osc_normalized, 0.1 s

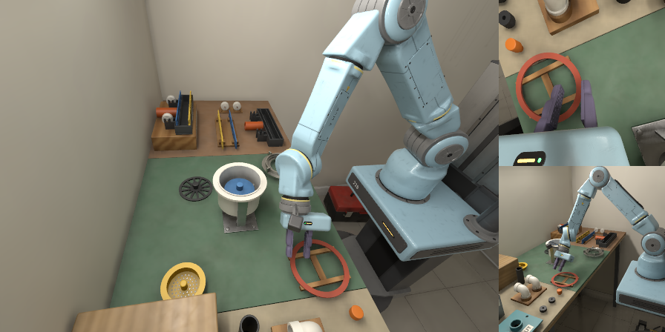R 517 195 51, 12 64 -76, 98 -18 0, 28. Camera 691 423 513, -18 -74 -65, -98 17 8

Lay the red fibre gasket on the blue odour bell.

[0.001, 0.028, -0.052, 0.000, 0.000, 0.000, 0.42]
